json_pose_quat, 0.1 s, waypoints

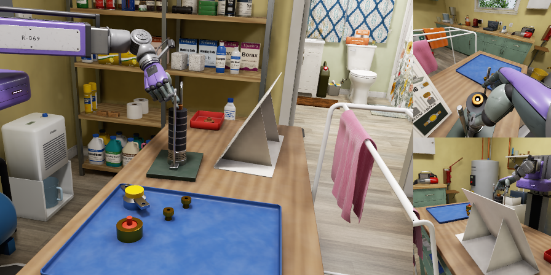R 618 211 218, 52 13 -84, 24 -97 0, 38, tips 15 8 122, 15 87 123, 7 33 80, -8 29 72, -18 31 63. Base. Camera 908 -838 503, -17 92 -34, 98 19 5
{"arm": {"position": [0.618, 0.211, 0.218], "rotation": [0.036, -0.953, -0.116, -0.278], "gripper": 0.038, "thumb": [0.015, 0.008, 0.122], "index": [0.015, 0.087, 0.123], "middle": [0.007, 0.033, 0.080], "ring": [-0.008, 0.029, 0.072], "little": [-0.018, 0.031, 0.063]}, "base": [0.000, 0.000, 0.000]}

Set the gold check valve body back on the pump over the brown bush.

{"arm": {"position": [0.599, 0.208, 0.253], "rotation": [0.033, -0.952, -0.116, -0.282], "gripper": 0.037, "thumb": [0.016, 0.007, 0.122], "middle": [0.006, 0.036, 0.085], "ring": [-0.009, 0.031, 0.077], "little": [-0.017, 0.032, 0.068]}, "base": [0.000, -0.001, 0.000]}
